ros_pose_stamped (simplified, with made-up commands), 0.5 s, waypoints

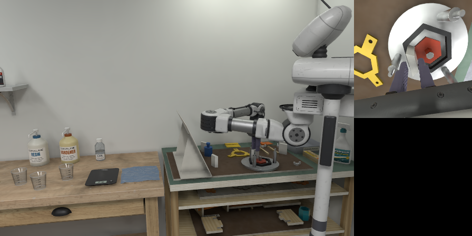R 471 -279 921, 0 0 -100, -79 61 0, 22. Base. Camera 89 1214 1416, 50 -84 -21, -86 -51 -3
pose: {position: {x: 0.4707, y: -0.2788, z: 0.9209}, orientation: {x: 0.443, y: -0.897, z: 0.002, w: 0.001}}
gripper: {position: 0.0215}
base: {forward: 0.0000, left: 0.0000, turn_left: 0.000}

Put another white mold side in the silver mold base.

pose: {position: {x: 0.4887, y: -0.3506, z: 0.9607}, orientation: {x: 0.542, y: -0.840, z: -0.001, w: -0.001}}
gripper: {position: 0.0345}
base: {forward: 0.0000, left: 0.0001, turn_left: 0.000}
